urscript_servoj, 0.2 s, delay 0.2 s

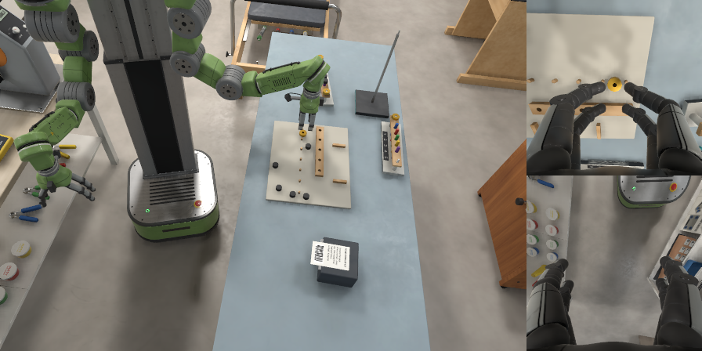R joints 11 -31 75 70 118 151 17, 422 -264 62, 0 0 -100, 0 100 0, 126, tips 18 -74 147, 18 74 147, -18 74 147, -18 -74 147. L joints 68 -9 59 68 105 165 20, 234 581 80, 0 0 -100, -96 28 0, 25, tips 18 21 146, 18 -20 146, -18 -20 146, -18 20 146. Torso joints 678. Base. Camera 1182 187 1143, -56 15 -82, 18 98 5
servoj([0.1929, -0.5467, 1.3049, 1.2292, 2.0522, 2.6319, 0.2886]) # right
rq_move(0) # right
set_thumb([0.018, -0.074, 0.147]) # right
set_index([0.018, 0.074, 0.147]) # right
set_middle([-0.018, 0.074, 0.147]) # right
set_ring([-0.018, -0.074, 0.147]) # right
servoj([1.1888, -0.1497, 1.0236, 1.1940, 1.8259, 2.8792, 0.3515]) # left
rq_move(203) # left
set_thumb([0.018, 0.021, 0.146]) # left
set_index([0.018, -0.020, 0.146]) # left
set_middle([-0.018, -0.020, 0.146]) # left
set_ring([-0.018, 0.020, 0.146]) # left
set_torso([0.678])
set_base([0.000, 0.000, 0.0000])

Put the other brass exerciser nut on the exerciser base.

servoj([0.1927, -0.5463, 1.3065, 1.2276, 2.0512, 2.6331, 0.2875]) # right
servoj([1.1897, -0.1427, 0.9705, 1.2165, 1.9105, 2.7884, 0.4353]) # left
set_index([0.018, -0.021, 0.146]) # left
set_middle([-0.018, -0.021, 0.146]) # left
set_ring([-0.018, 0.021, 0.146]) # left
